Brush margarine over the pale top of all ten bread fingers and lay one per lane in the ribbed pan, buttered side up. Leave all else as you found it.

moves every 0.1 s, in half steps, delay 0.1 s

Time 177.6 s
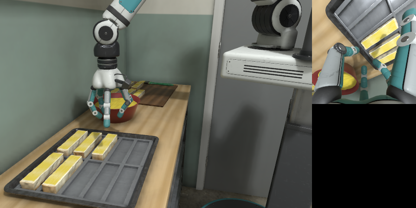C520 R465574425500600499402500519050t500468646i611464630m519527646r481527647l388464630e535437439

R518498606502502501500l499499499
R518500606500502500500
R517498608500504500500
R517498608
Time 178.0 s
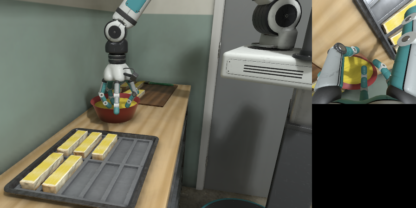C520 R468574448500600499402500521050t500468646i613463629m519527646r481527647l387463629e536435450

R517498608503502500500
R518500606
R516500605500502500500
R516498605500502500500
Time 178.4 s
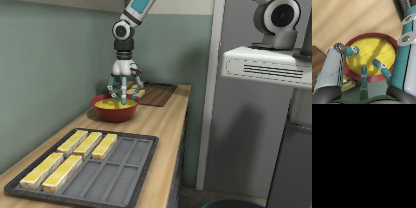C520 R471574472500600499403500522050t500468646i613463629m519527646r481527647l387463629e538434461

R517498608503502500500
R517500608503502500500
R518500606500502500500
R518498606500504500500
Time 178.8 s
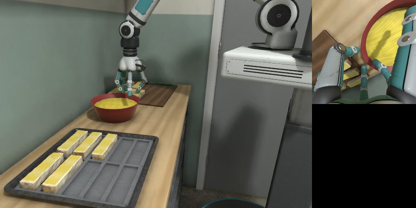C520 R474574495500600499403500524050t500468646i613463629m519527646r481527647l387463629e539436473

R517498608
R515498607
R516500605502502501500
R516502597
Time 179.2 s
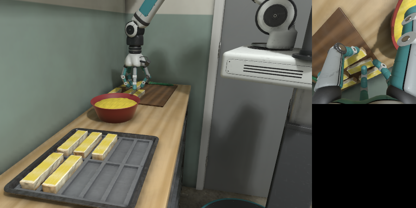C520 R477574518500600499403500525050t500468646i613463629m519527646r481527647l387463629e541439484

R514508582
R509524552501502498500
R506538521
R502528504
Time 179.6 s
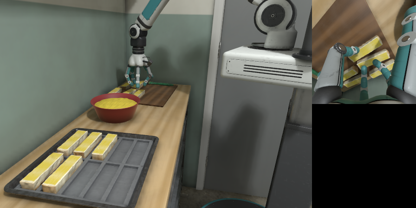C520 R479580530501600499404501527050t500468646i613463629m519527646r481527647l387463629e540445491

R500508500
hold
hold
R501520498
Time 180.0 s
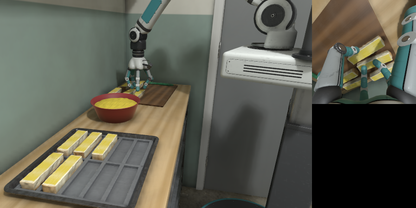C520 R479581530500600500404500527050t500468646i613463629m519527646r481527647l387463629e539446491

R501542498
R501544498
R500530500m499499500r501499500
R502516501t500504500m497496500r503496500
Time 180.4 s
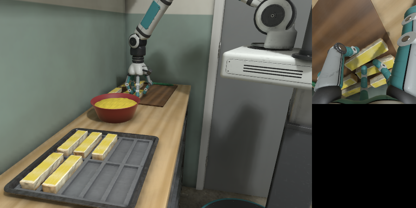C520 R478590530501600500404501527049t500468646i613463629m519526646r481526646l387463629e536451493

R503506500t500507500m495493500r505493500
Rt500509500m497496500r502496500
Rt500504500m497496500r503496500
Rt500500499m499499499r501498499
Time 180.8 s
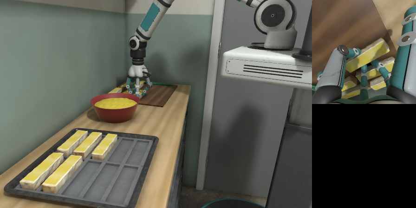C520 R478590530501600500404501527037t500474647i613463629m516522647r484522647l387463629e536452493

Rt500503498i497501503m498496498r503496498l502501502
R502494501t500504498i494502505m498496498l505502505
R503468500i494502505l507502506
R503438500i494502505l506502506
R503412497i494502505l505502504
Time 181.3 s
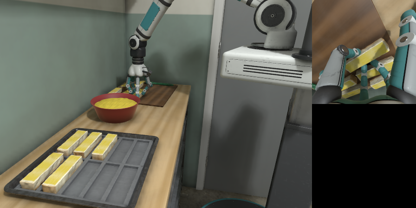C520 R478586530500600500404500527035t500474646i607465634m515520646r485521646l392465634e538447492

R502404491i494502505r501497499l504501503
R497420469i494502504
R495448441
R490476416500498500500
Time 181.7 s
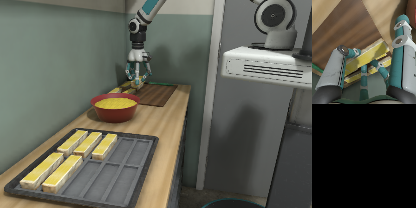C520 R478568525500600500404500527034t500474646i600467640m515520646r485520646l399467639e543437485

R487494400t500504499i497501501
R486502392
R486502392500498500500
R488500393
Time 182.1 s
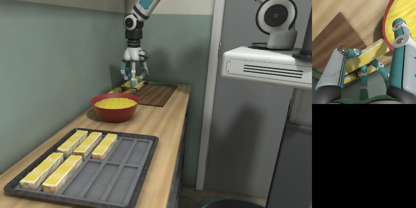C520 R475567503500600501403500526034t500475646i596469641m515520646r485520646l400467640e542433474

R488500393497498500500
R486500395497498500500i500500501m498498499r502497499
R486502395
R488502393499498502500
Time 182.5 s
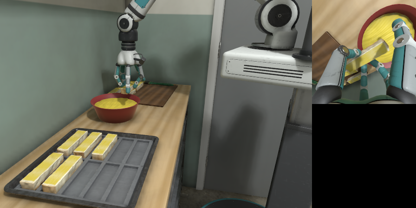C520 R471568477500600500403500524033t500475646i597468641m514520646r485520646l400467640e541432463

R488500393
R488500393
R488502393498498499500
R488502393
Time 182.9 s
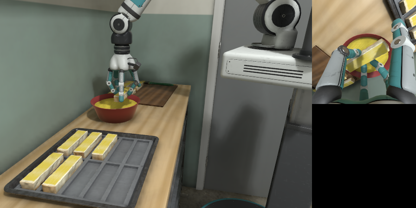C520 R468568456500600500403500523033t500475646i596469642m514520646r486520646l400467640e539432452

R486500395499498502500
R488500393
R488500393499498502500
R488500393
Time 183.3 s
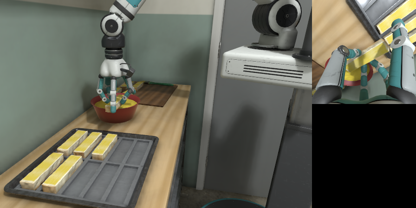C520 R465569433500600501402500522033t500475646i596469642m514520646r486520646l400467640e537435441

R486500395500498500500
R486502395498496499500
R488502393
R488500393499498502500
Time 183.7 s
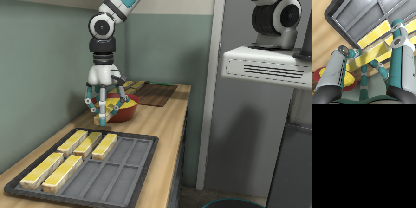C520 R462570409501600501402501520033t500475646i596469642m514520646r486520646l400467640e535440430

R488500393
R488500393499498502500
R486500395t500504498r503498499
R487502398
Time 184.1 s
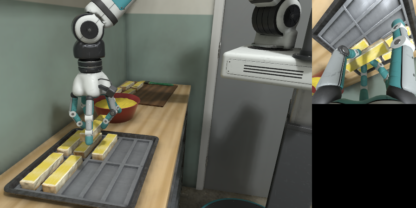C520 R458570383500600501402500519033t500476646i596469642m514520646r486520646l400467640e533448419

R487508406497498500500
R493532434
R498556465
R500562487
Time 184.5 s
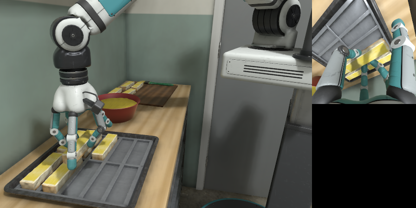C520 R456578368500600500402500518032t500476645i596469642m514520646r487520646l400467640e530459411

R503554497
R503532500
Rr501496499
hold
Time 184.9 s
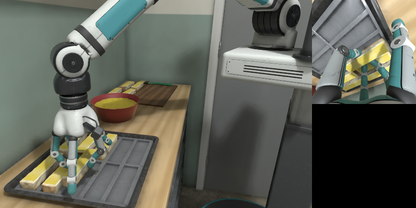C520 R456586367500600500402500518032t500476645i596469642m514520646r487520646l400467640e529464410

R503496503
hold
hold
hold
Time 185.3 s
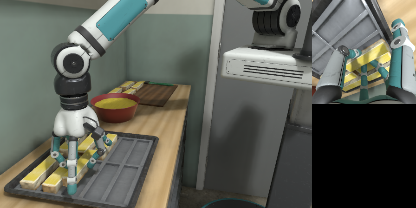C520 R456585367500600500402500518032t500476645i596469642m514520646r486520647l400467640e529464410

R503496503
hold
Rt500503499m500497500r502497498
hold
hold
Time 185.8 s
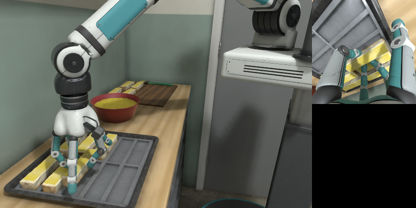C520 R456585367500600500402500518032t500476646i596469642m515519646r487520646l400467640e529464410

R503512500
R503526500
R502530501
R503524503t500503499m499499499r501498499l498500498
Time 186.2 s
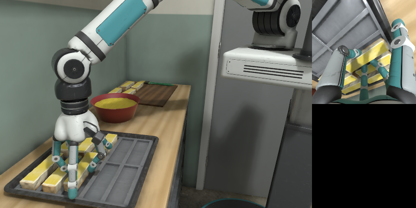C520 R456590367500600500402500518032t500476646i596469642m515519646r487520646l400467640e528467409

R503514503t500501500m499500500r500499500l499500499
Rt500499500m501500500r500501500l499500500
R503500500m501501500
Rt500499500r499501500
